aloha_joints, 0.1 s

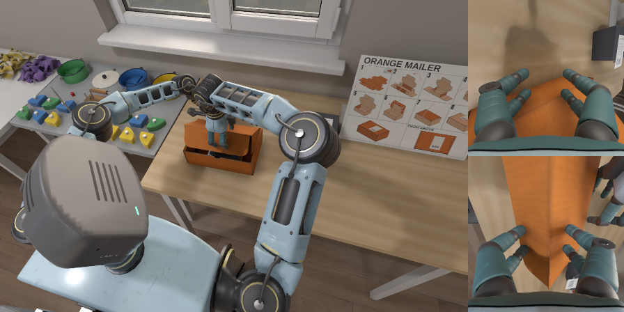R joints 121 12 -115 87 -68 72 -114, 505 -10 158, 18 0 -98, 98 2 18, 57, tips 18 -37 131, 19 36 131, -19 36 131, -19 -38 131. L joints 96 16 -115 52 -41 49 -76, 654 28 78, 21 -57 -79, -13 -82 56, 49, tips 19 33 131, 19 -33 131, -19 -33 131, -19 33 131. Torso joints 613. Base. Camera -9 -245 821, 54 22 -81, 28 -96 -7
[1.683, 0.284, -2.006, 0.910, -0.714, 0.851, -1.324, 0.44, 0.019, 0.033, 0.131, 0.019, -0.033, 0.131, -0.019, -0.033, 0.131, -0.019, 0.033, 0.131, 2.118, 0.214, -2.008, 1.519, -1.179, 1.253, -1.997, 0.51, 0.018, -0.037, 0.131, 0.019, 0.036, 0.131, -0.019, 0.036, 0.131, -0.019, -0.038, 0.131, 0.613, 0.000, 0.000, 0.000]

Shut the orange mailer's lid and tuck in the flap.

[1.682, 0.284, -2.007, 0.912, -0.714, 0.850, -1.321, 0.44, 0.019, 0.032, 0.131, 0.019, -0.033, 0.131, -0.019, -0.033, 0.131, -0.019, 0.033, 0.131, 2.130, 0.218, -2.054, 1.593, -1.290, 1.148, -1.908, 0.49, 0.018, -0.035, 0.132, 0.019, 0.036, 0.131, -0.019, 0.035, 0.131, -0.019, -0.035, 0.132, 0.612, 0.000, 0.000, 0.000]
